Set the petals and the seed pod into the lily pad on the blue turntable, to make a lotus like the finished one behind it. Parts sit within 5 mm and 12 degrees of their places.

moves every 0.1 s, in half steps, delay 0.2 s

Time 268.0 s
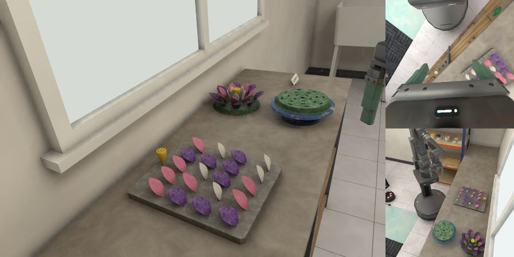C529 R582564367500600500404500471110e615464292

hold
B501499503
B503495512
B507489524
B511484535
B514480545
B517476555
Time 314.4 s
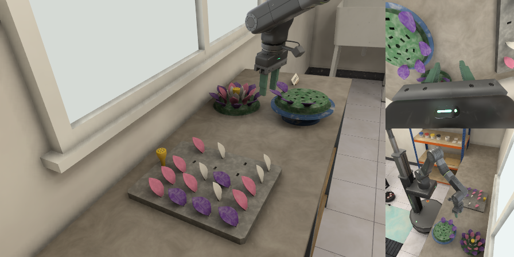C529 R549596471495600505429500429047e583486399

R434498389498488498500
R434498389498488498500
R432498389496490499500
R435498391496490499500
R435500391497488496500
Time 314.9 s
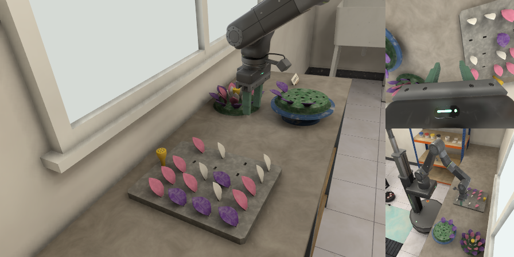C529 R531596442497600503437501422047e577480383

R435504391498488498500
R437514392498490498500
R443532401498492498500
R451546418498492498500
R469556447
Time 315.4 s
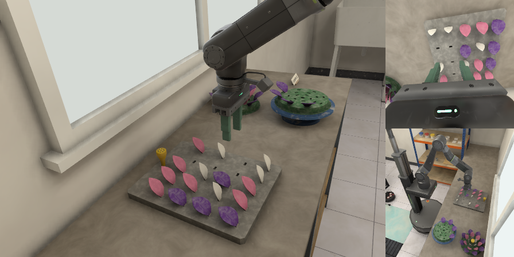C529 R513599412500600501445501417047e570479369

R484558473
R496544489
R502526498
R504510499
hold
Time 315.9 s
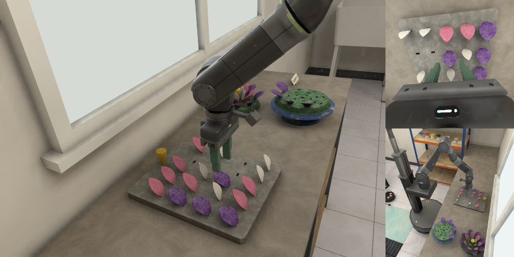C529 R507612402500600500447500415047e559485366

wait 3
R502500502
R503500504
hold
hold
R502502500
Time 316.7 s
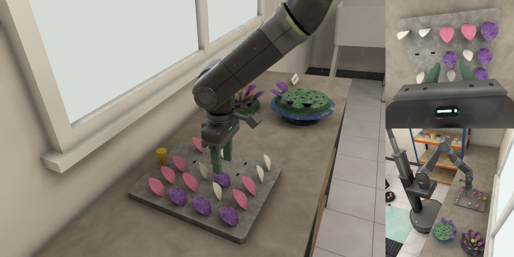C529 R507613402500600500447500415047e558486367

R502512500
R502526500
R502540500
R502546500
R502538500
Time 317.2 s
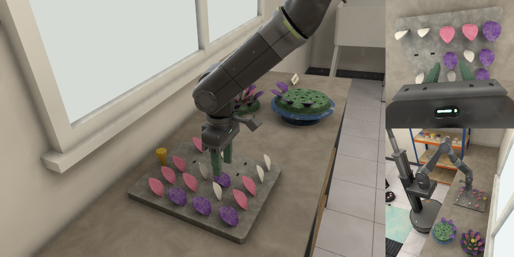C529 R507616403500600500447500415047e556487367

R502524500
R502510500
hold
hold
R502500500500500500489
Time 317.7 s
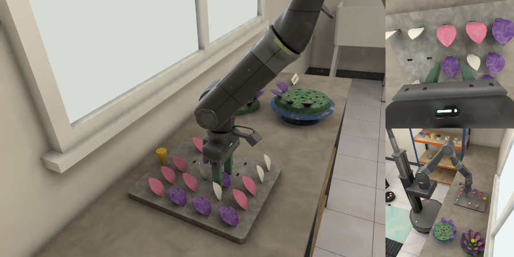C529 R507625403500600500447500415047e551492369

hold
hold
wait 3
R500490500
R500474500
R502446500
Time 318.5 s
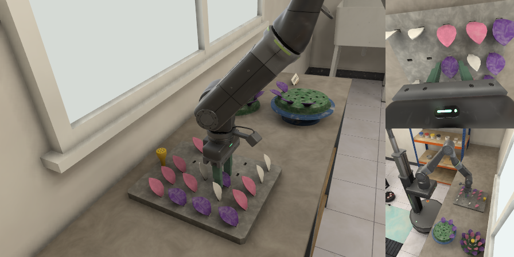C529 R507625403500600500447500415042e551492369

R504412499
R513392514500504500500
R528386535500512502500
R545404562500520502500
R562434585502526502500
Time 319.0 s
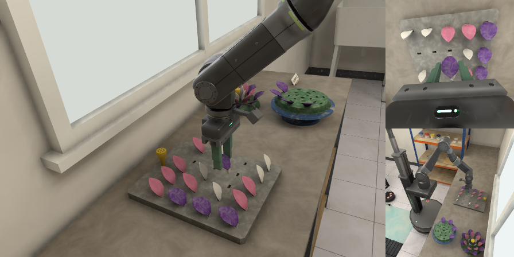C529 R508608404500600500446500416042e562483366

R574464601502532502500
R581484608502534502500
R582496610502534502500
R582500610504534501500
R582500610504532501500
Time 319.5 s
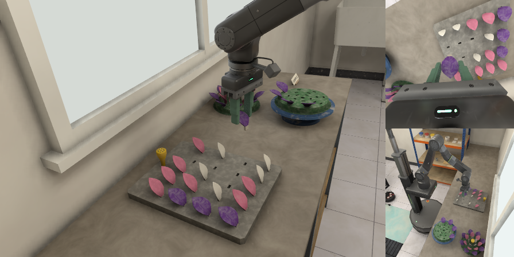C529 R525592427498600501427499432042e577477373

R581500608504532501500
R581500608504534499500
R581500608504534499500
R582498610504534501500
R581498608504532501500
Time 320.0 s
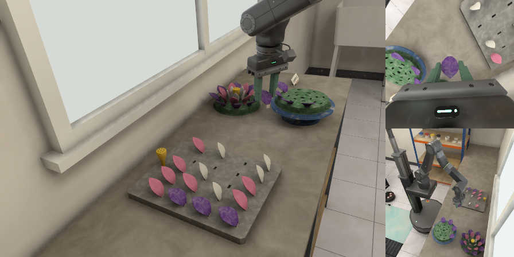C529 R546592457498600505409500458042e583479388

R581498608504532499500
R581500608504534499500
R581500608504534501500
R581498606504532501500
R581502604504528499500
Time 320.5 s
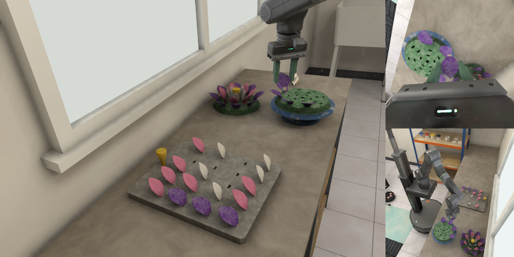C529 R568592487499600508401500488042e590487405

R576512601504524499500
R561528579504516499500
R538548547
R517552521
R505540505
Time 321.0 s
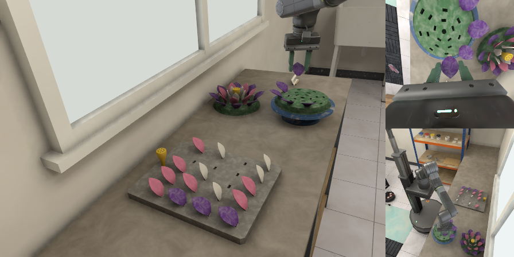C529 R589596514501600510401500512042e596501423

R502520498
hold
hold
hold
R500498498
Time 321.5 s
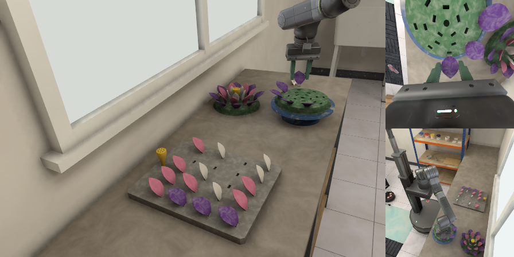C529 R591605517501599511401500513042e597506428

hold
R499498496
R499498494
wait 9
R502496498
hold
hold
hold
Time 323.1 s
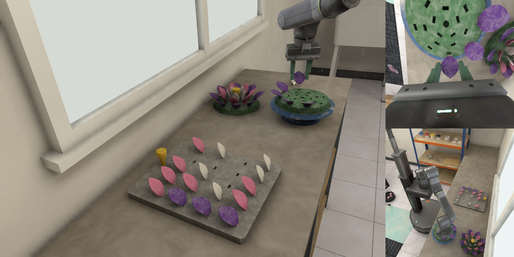C529 R591605517501599511401500513042e596506427

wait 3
R502500498
R503504495
R503508495
R504508497
R502510498
R500510498
R500510498
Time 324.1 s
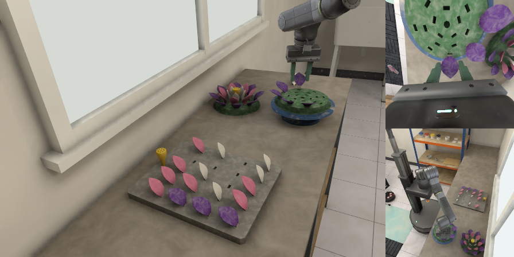C529 R591606517501599511401500513042e597507428

R502508498
R502508498
R502506498
R499504496
hold
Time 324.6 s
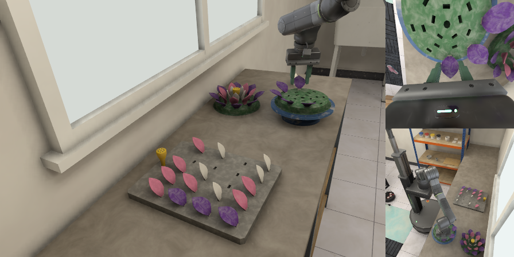C529 R591609517501599511401500513042e596508429

hold
R502498498
hold
R502498498500502500510
R502498498500500500505
R502498498500500500500
hold
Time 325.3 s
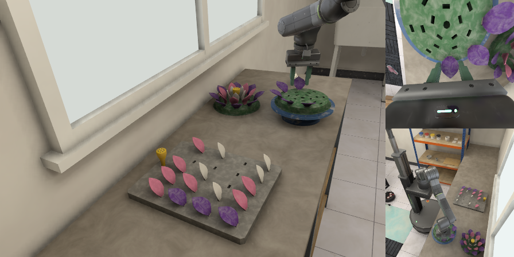C529 R591610517501599510401500513042e596508429

hold
hold
R500494498
R500480498
R496462493
R486442472500498500500
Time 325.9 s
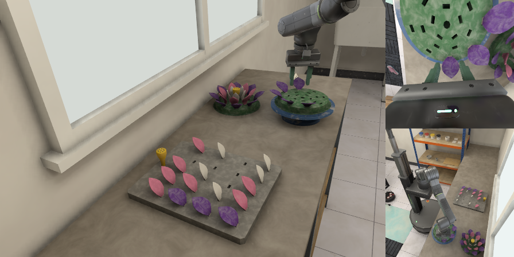C529 R591610517501599510401500513047e596508429

R473432446500494500500
R454450416500488500500
R439476392498482500500
R433492381496478501500
R432496379496474501500
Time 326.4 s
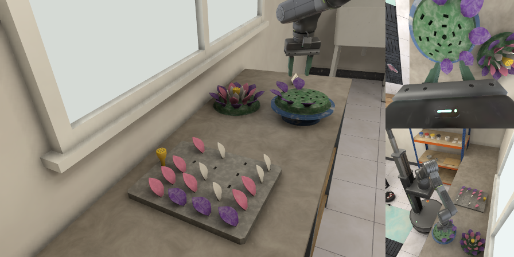C529 R585597506501599511400500508047e595496418

R434498379498470498500
R435498381498470498500
R435498381496470501500
R433498381496472501500
R433498381496472499500
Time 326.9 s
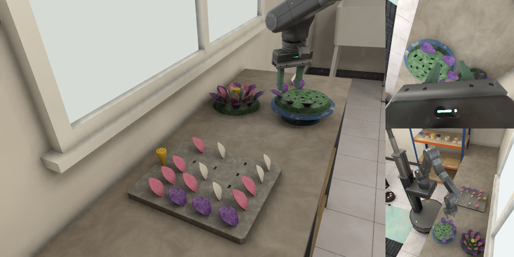C529 R567596475499600509401501484047e589483398

R434498379496470499500
R435498381496470501500
R435498381496472501500
R435500381498472498500
R433500381498470498500
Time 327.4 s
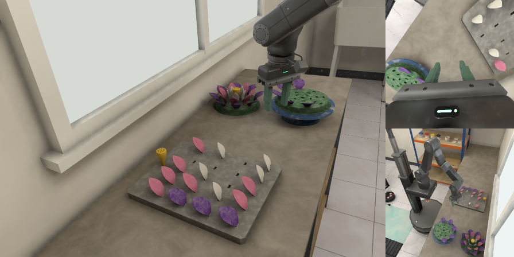C529 R549596443498600505410500457047e585476380

R433498381496470499500
R433498383496472499500
R433498383496472499500
R433500381496470499500
R433504383498472500500
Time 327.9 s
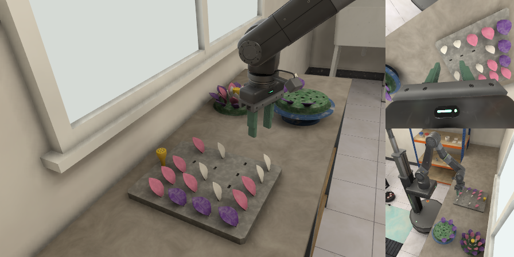C529 R531596411499600503424501435047e581473365

R435510385498474500500
R439526392498478498500
R446544407498482498500
R460558437498490500500
R479562466498496500500
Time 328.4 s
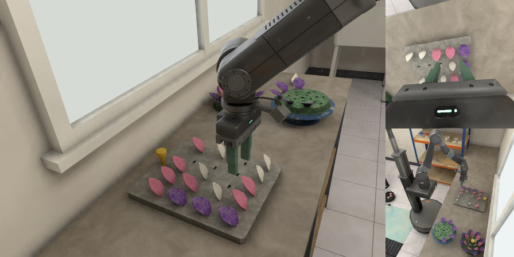C529 R514599379500600501443501418047e573475352

R491548487
R497530496
R502512500
hold
hold
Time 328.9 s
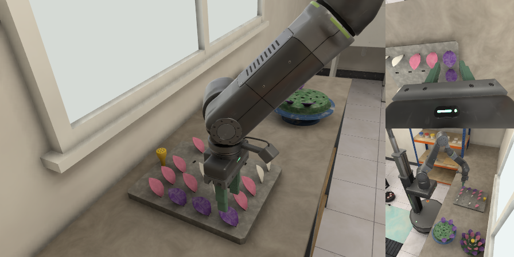C529 R508613370501600500447501415047e561481349

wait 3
R502500502
R503500504
hold
hold
R502502500
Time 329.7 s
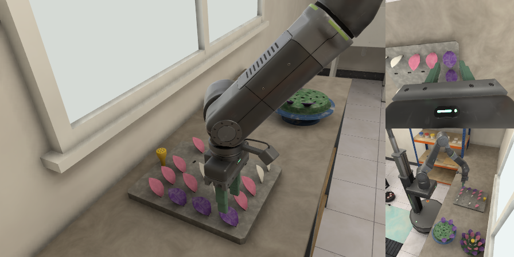C529 R508613370500600500447500415047e560481349

R502512500
R504526499
R502540500
R502546500
R502538502
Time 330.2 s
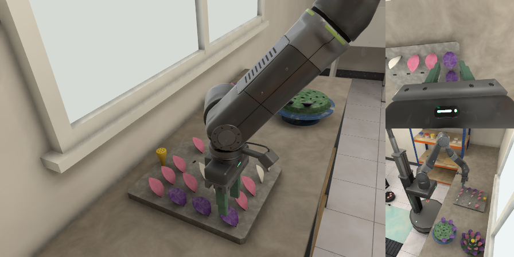C529 R508616370501600500447500415047e558483350

R502524502
R502510500
R502502500
hold
hold
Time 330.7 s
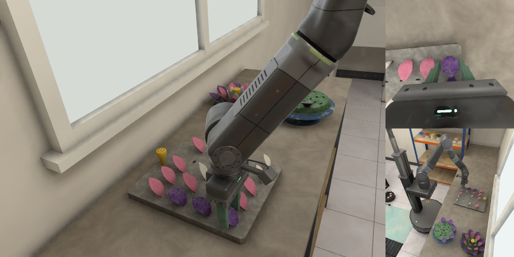C529 R508625370501600500447500415047e552488350

R502498500500500502489
hold
hold
hold
hold
hold
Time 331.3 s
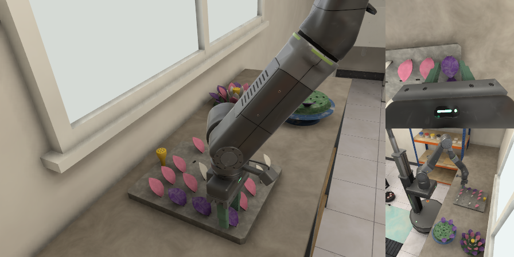C529 R508625370500600500447500415047e552487350

R502492500
R502476500
R502446502
R505414503
R513394514500506500500
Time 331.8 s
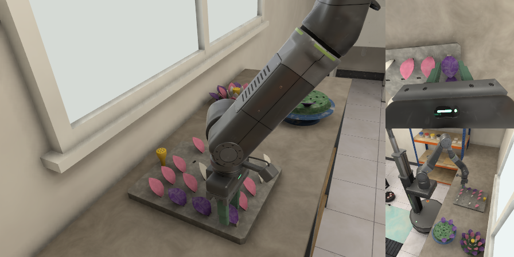C529 R508621370500600500447500415042e554486350

R525386534500514500500
R543402563500524500500
R561432588500536500500
R574464601502542502500
R577486609502546502500
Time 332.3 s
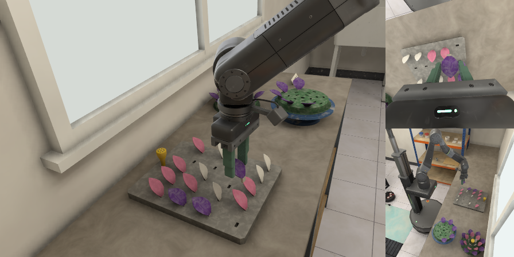C529 R514595380499600500436500423042e574474352

R578496611504548501500
R580500612504548499500
R580500612504548499500
R580502612504548499500
R578502613504548501500
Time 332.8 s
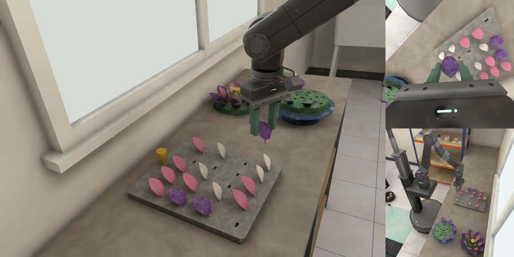C529 R535592409498600502410500457042e586470361

R578502613504548501500
R580502612504548499500
R580500612504548499500
R580500610504548499500
R580502610504548497500
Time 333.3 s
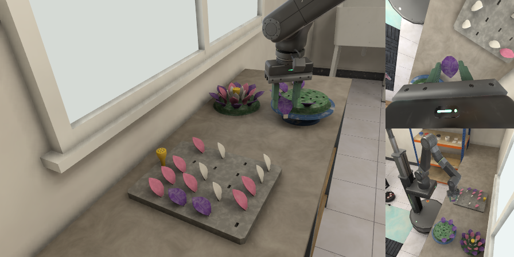C529 R556592440500600505400500500042e590472374

R580502610504548497500
R578502613504548497500
R580502612504548499500
R580502610504548497500
R579500608504548497500
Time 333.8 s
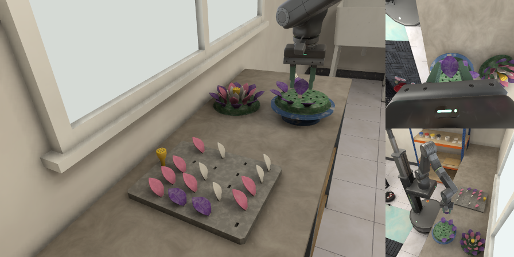C529 R577592470503600506410500544042e594478392

R577500609504546497500
R577504607504538497500
R574514601504528497500
R559530580504518499500
R536550548502508500500
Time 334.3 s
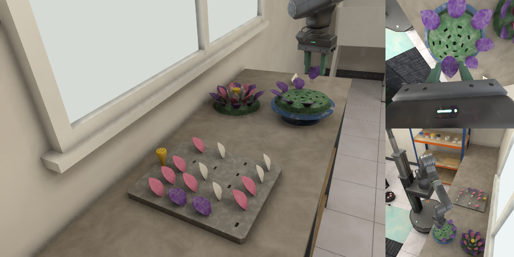C529 R598593500508600506435501576042e600490412

R516552519
R503538505
R502520498
R501508496
hold
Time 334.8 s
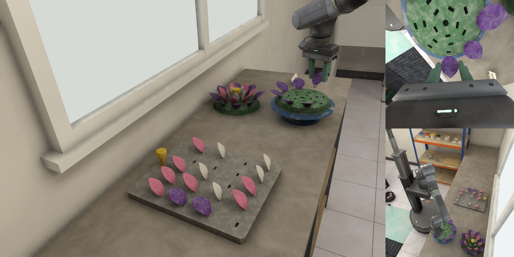C529 R605604509509599506439500579042e602501424

R500498498
hold
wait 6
R499496494
hold
hold
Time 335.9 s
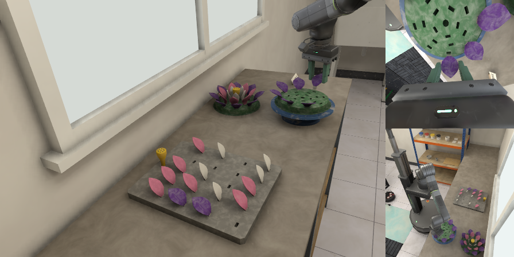C529 R605605509509599506439500579042e602501425

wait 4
R502500498
R502504498
R502508498
R502508498
R501508496
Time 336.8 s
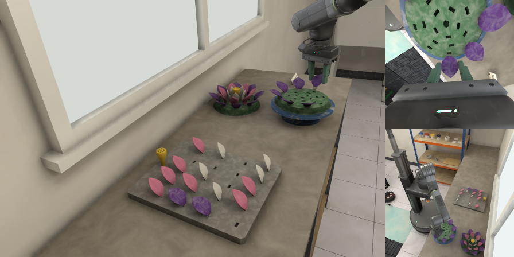C529 R605605509509599506439500579042e602501425

R501510496
R500510498
R500510498
R502508498
R502506498
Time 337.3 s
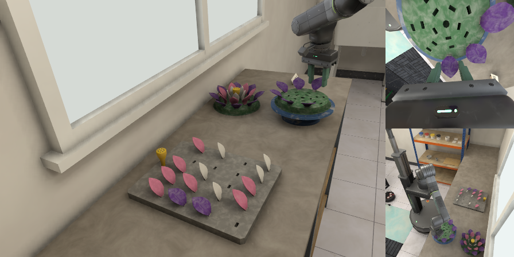C529 R605608509509599506439500579042e602502425

R502502498
hold
hold
R502498498500500500510
R502498498500500500505
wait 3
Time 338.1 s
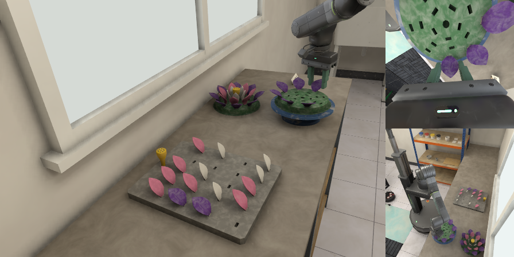C529 R605610509508599506439500579042e601503426

hold
hold
hold
R500492498
R500480498
R494462491
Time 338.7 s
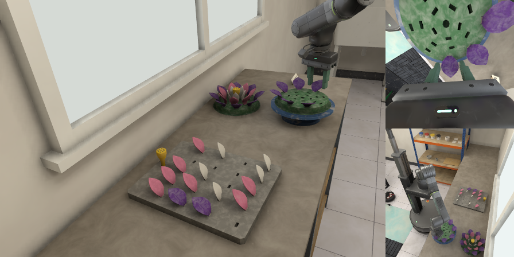C529 R605610509508599506439500579047e601503426

R483440477502498500500
R464434456500492500500
R440452429500482500500
R424478409498474502500
R416492401498464502500
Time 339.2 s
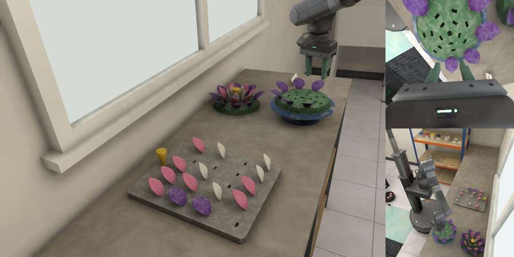C529 R600598502508599507436500576047e600496419

R416498401498458502500
R414498401496454501500
R417498403496454501500
R417498403496454503500
R416498401496454503500
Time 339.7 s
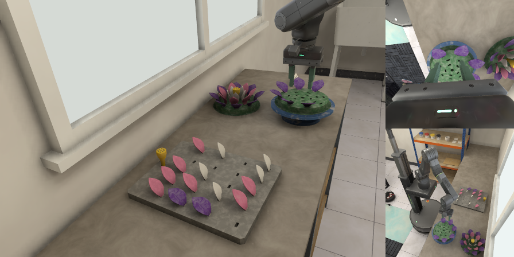C529 R577596477505600507412500548047e593484401

R416498401498454500500
R416498401498454500500
R416498401496454501500
R417498403496456501500
R417498403496456501500
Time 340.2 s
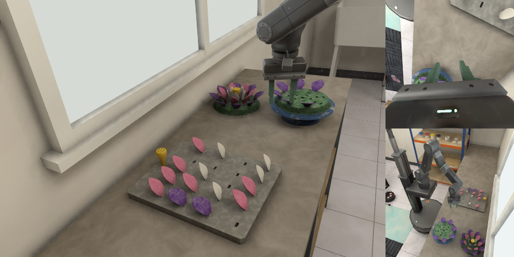C529 R554596450501600507400501506047e586477386

R416500401496454501500
R416500401496454501500
R417498403496454501500
R417498403496454501500
R417498403498454500500
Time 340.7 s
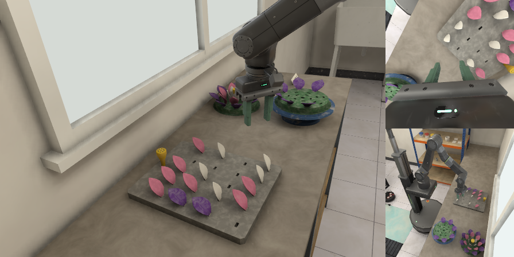C529 R531596424499600504407501464047e579475373

R417498403498454498500
R417500403498456498500
R417506405496456499500
R422518408496460499500
R430536416498470500500
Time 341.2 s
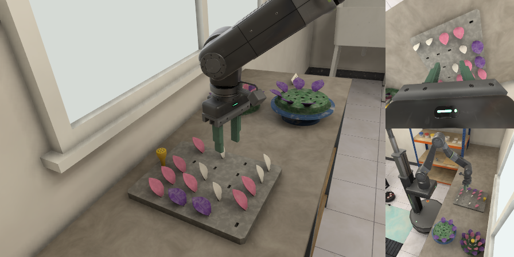C529 R508596397500600502430501429047e570477361

R443550432498480500500
R465558458498488500500
R486556480
R496540493500500502500
R502522498
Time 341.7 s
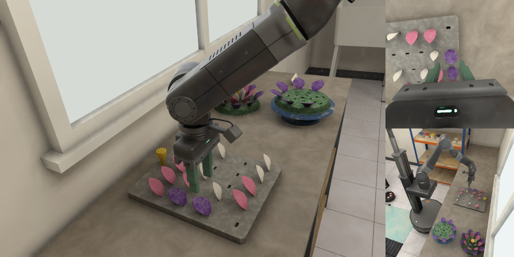C529 R493609380501600500447500415047e556485354

R502508502
R502502502
hold
hold
hold
hold
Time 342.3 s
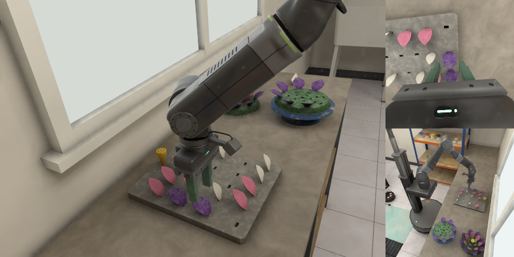C529 R493613379500600500447500415047e552488354

R503498504
hold
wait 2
R502514500
R502530502
R504542501
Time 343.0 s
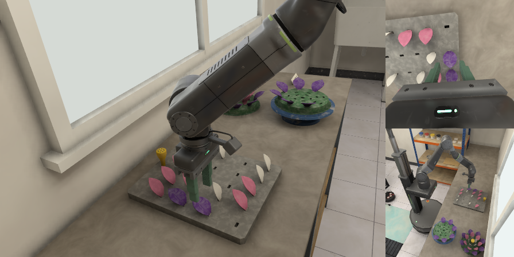C529 R493613380500600500447500415047e552488354

R504544499
R502538500
R500524500
R502510500
hold
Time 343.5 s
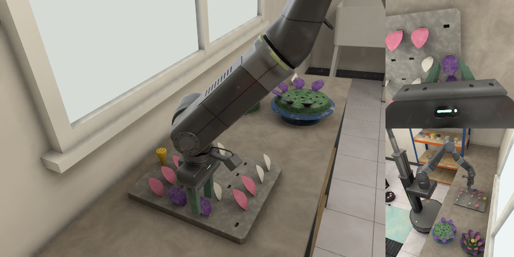C529 R493623380500600500447500415047e546493355

hold
hold
R502498502500500500489
hold
hold
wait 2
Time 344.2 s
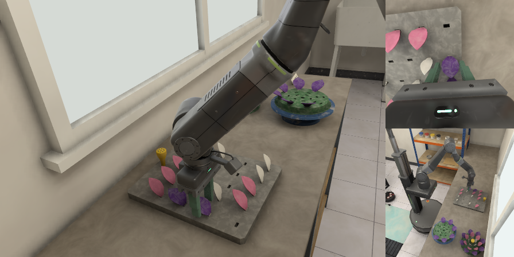C529 R493625380500600500447500415047e546494355

hold
R502490500
R502476500
R502450500
R502420502
R512398510500506500500
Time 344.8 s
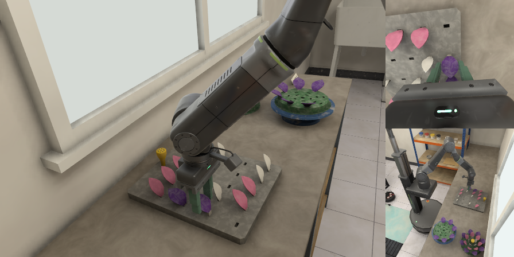C529 R493621380500600500447500415042e547493355

R528388525500518500500
R550400547500534502500
R572428571500550502500
R587458584502560502500
R592482589502564500500
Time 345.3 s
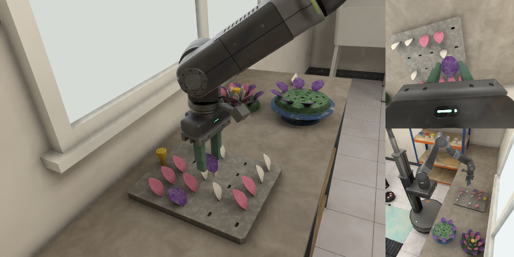C529 R500596387499600500432500426042e564480355

R594494591502566500500
R597500592504568499500
R597500592504568499500
R594500591504568499500
R594500591504568499500
